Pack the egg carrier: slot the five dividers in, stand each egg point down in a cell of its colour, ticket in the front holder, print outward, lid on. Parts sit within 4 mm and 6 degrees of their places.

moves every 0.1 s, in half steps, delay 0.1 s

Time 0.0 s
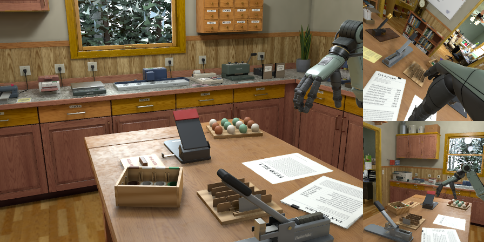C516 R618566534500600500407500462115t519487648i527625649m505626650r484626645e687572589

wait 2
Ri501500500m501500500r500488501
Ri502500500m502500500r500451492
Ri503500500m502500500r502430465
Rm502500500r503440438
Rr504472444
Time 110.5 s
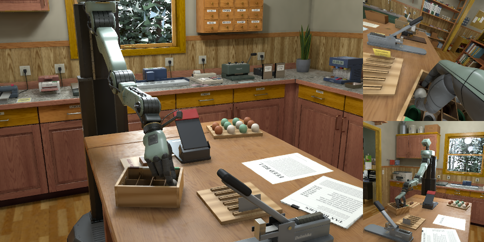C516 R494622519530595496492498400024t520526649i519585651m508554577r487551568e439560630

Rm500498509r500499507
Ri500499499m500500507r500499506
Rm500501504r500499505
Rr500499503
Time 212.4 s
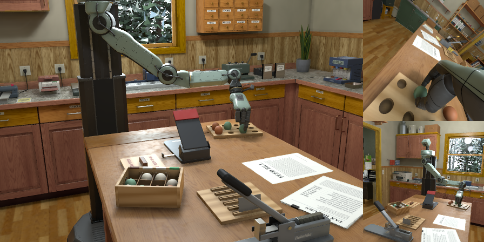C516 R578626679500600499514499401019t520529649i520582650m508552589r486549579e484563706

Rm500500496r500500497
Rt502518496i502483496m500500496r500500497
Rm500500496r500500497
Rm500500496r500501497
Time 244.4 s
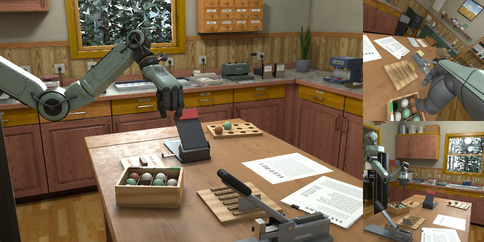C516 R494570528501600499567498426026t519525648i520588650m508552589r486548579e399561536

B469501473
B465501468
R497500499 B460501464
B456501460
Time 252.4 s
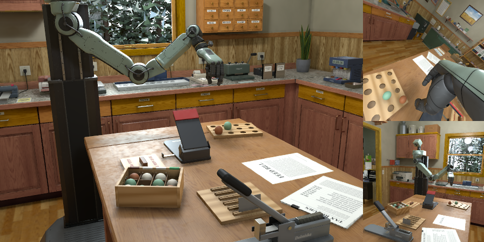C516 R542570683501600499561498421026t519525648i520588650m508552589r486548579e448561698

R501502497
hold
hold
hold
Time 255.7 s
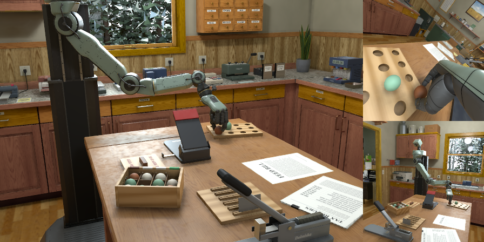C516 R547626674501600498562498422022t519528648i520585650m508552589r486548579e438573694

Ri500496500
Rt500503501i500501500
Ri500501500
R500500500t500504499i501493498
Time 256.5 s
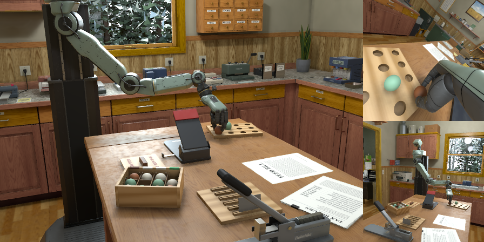C516 R547626674501600498562498422016t520531648i520581650m508552587r486548577e438573694

Rm500500496r500500497
Rm500500496r500501497
R500496500m500500496r500501497
R500470500m500500496r500501497
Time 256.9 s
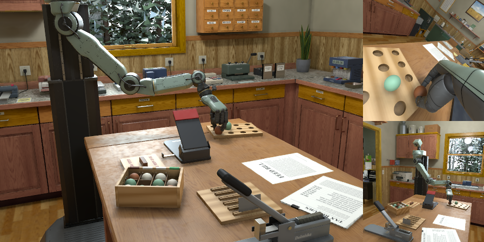C516 R547626674501600498562498422016t520532648i520581650m509552582r486549573e438573694

R500442500
R500428500m500501497r500501497
R498426497
R501416487
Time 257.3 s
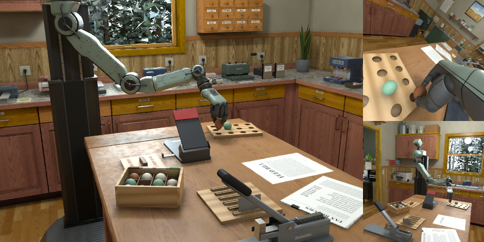C516 R547616675501600498563498422016t520532648i520581650m509552578r486550570e438572694

R501408473501502502500m500501499r500502499
R501414448501504502500
R501430427
R501448412500504500500
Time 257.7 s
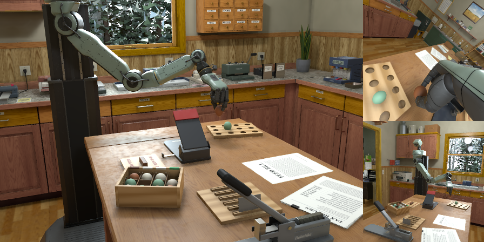C516 R547597668501600499561498421017t520532648i520581650m509554576r486552568e442568691

R501460402500504500500
R499474399
R496482396500504500500
R494490395
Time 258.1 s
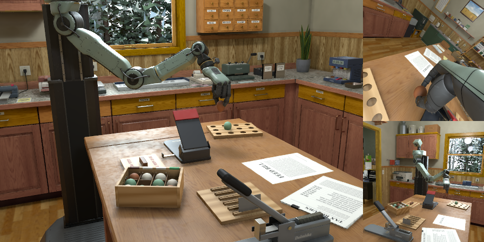C516 R547588648501600499560499420017t520532648i520581650m509554576r486552568e446563681

R493494394499504498500
R488498394
R485500396500504500500
R482498396
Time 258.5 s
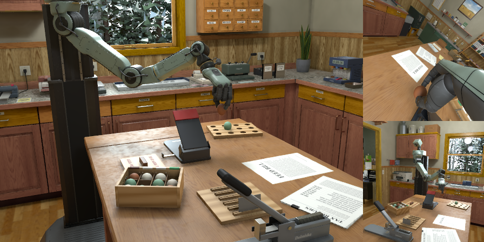C516 R545587624501600499558499418017t520532648i520581650m509554576r486552568e446560669

R479498398499504498500
R473500400
R468500401497504499500
R463500400
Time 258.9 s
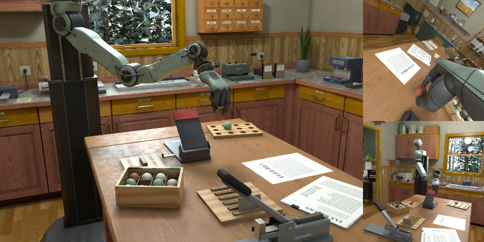C516 R541587602501600499556499417017t520532648i520581650m509554576r486552568e445556658

R458500403500504500500
R453498406
R449498409499504498500
R443498410
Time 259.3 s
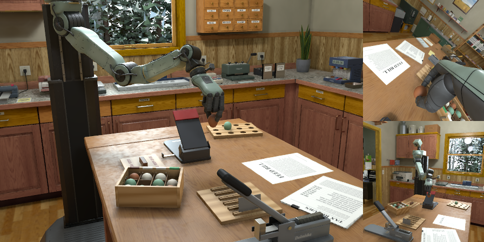C516 R532587580501600499553499415017t520532648i520581650m509554576r486552568e441554647

R438500414498504501500
R436500418
R431500421500504500500
R428500423
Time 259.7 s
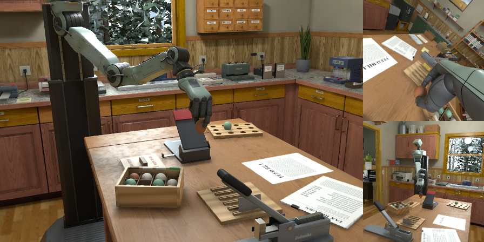C516 R519587561500600499551499414017t520532648i520581650m509554576r486552568e435553637

R425500426500504500500
R423502427
R421504428498504501500
R422510432
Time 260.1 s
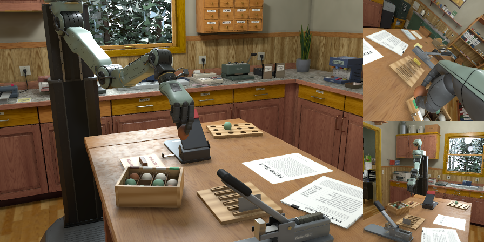C516 R502587544501600499549499413017t520532648i520581650m509554576r486552568e426554629

R422516435500504500500
R420524436
R422534439499504498500
R433552449
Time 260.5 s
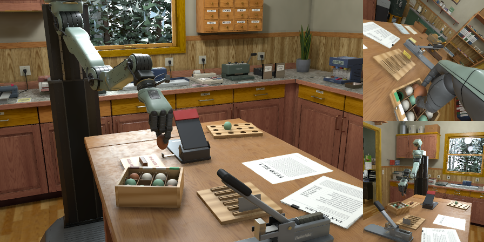C516 R485591529500600499547499412017t520532648i520581650m509554576r486552568e418554622

R446566460498504501500
R466562475
R486548490
R499526498
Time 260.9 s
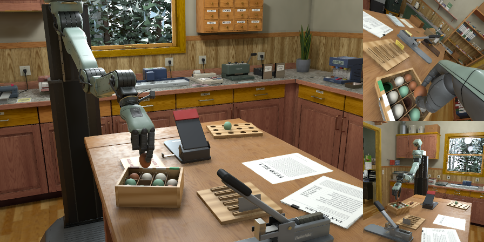C516 R473603520500600499545499411017t520532648i520581650m509554576r486552568e411556619

R500508500
hold
hold
R496522508502502499500
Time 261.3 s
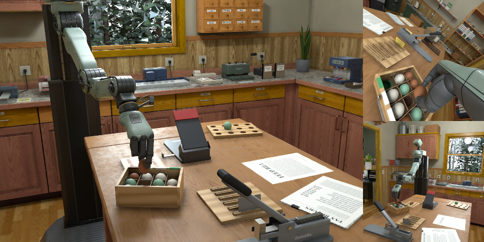C516 R473607520500600498545498410017t520532648i520581650m509554576r486552568e411557619

R492546513
R494558509
R498554504
R498544501
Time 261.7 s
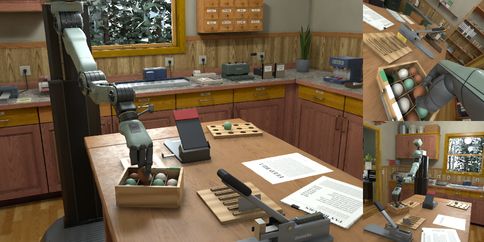C516 R471616522501600499544499410017t520532648i520581650m509554576r486552568e410559621

R500530500t501513497i502486496
R500514500t500504499i500495499
R500504500t500499500i500501500
hold
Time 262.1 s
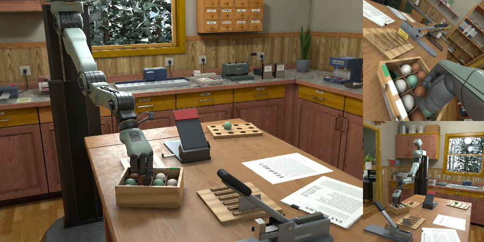C516 R471622522501600499544499410018t520531648i520581650m509554576r486552568e410559621

Ri500501500
Rt500499500
Ri500501500
Rt500499500
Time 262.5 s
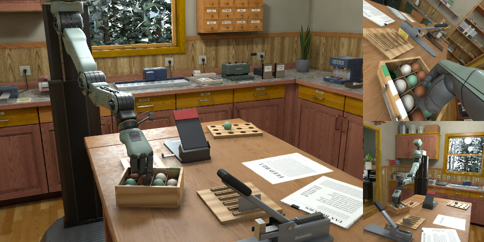C516 R471622522501600499544499410020t520529648i520583650m509554576r486552568e410559621

Rt500499500m500499503r500499503
Rt500498500i500501500m500498508r500499506
Rm500498509r500499506
R500494500t500498500i499502500m499499508r500499506
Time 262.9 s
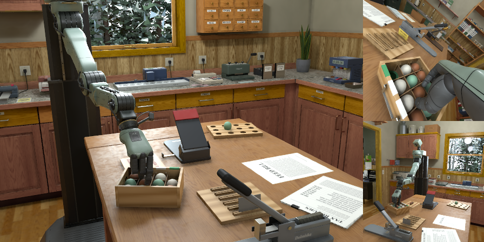C516 R471622522501600499544499410021t519528648i520584650m509552581r486551572e410559621

R500468500t500497500i499503500m499501506r500498505
R504438502500498500500m500500503r500498505
R515416511498492501500i500501500m500501502
R530408523499488503500m500500502
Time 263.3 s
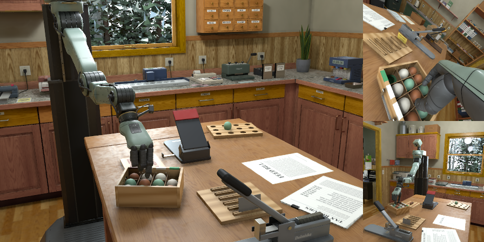C516 R472613522501600499545498411025t519525648i519588650m508552588r486549578e409560621

R550420541499486503500r500500501
R569438555499486503500
R580458564499486503500
R584470566499486503500
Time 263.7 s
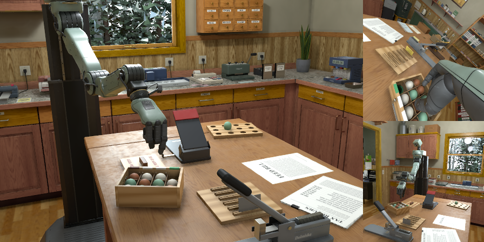C516 R484597532499600497554498416026t519525648i520588650m508552589r486549580e414559624

R583484572499486503500
R583488572499486503500
R582496574499486503500
R581498576499486503500
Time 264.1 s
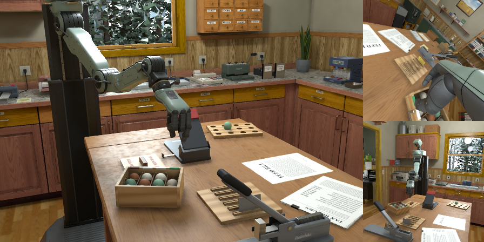C516 R502593547497600496563499422026t519525648i520588650m508552589r486549580e423558630

R579500579499486503500
R577498581498486501500
R573498581498484501500
R570498585498484501500
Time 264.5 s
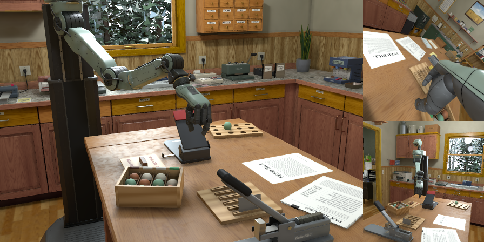C516 R520593565496600495571499429026t519525648i520588650m508552589r486549580e432557638

R567500587498486501500
R565500591498486501500
R561500592498486501500
R557500594498486501500
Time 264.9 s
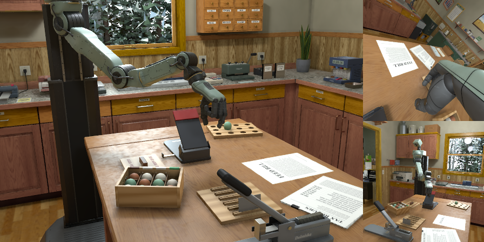C516 R534593584495600492578499438026t519525648i520588650m508552589r486549580e439556646

R552500598498486501500
R546500599498486501500
R543500602497486502500
R540498604497486502500
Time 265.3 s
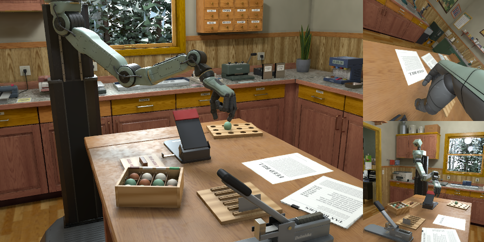C516 R545593606495599490584499446026t519525648i520588650m508552589r486549580e444557656

R535498604498486501500
R531500605498486501500
R527500607499486503500
R523500608499486503500
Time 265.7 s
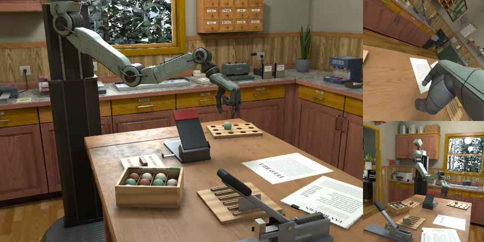C516 R553593629495599487590499456026t519525648i520588650m508552589r486549580e447558667

R520500610498486501500
R517500610498486501500
R514502609498484501500
R511506609498484501500
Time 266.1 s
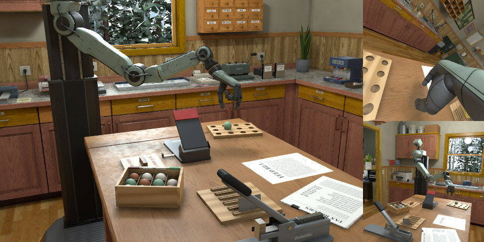C516 R557593653495599485594500466026t519525648i520588650m508552589r486549580e448560678

R510514610498486501500
R510522607498486501500
R507536602498486501500
R505550596497486499500
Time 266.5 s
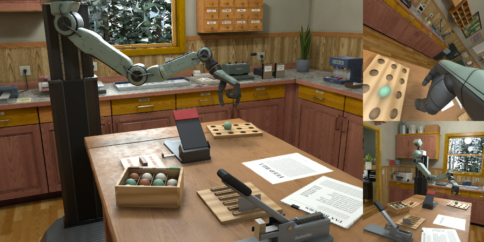C516 R560597677496598482597500477026t519525648i520588650m508552589r486549580e448561689

R504570577497486499500
R502580557498486501500
R503570532500490500500
R501552512499494498500
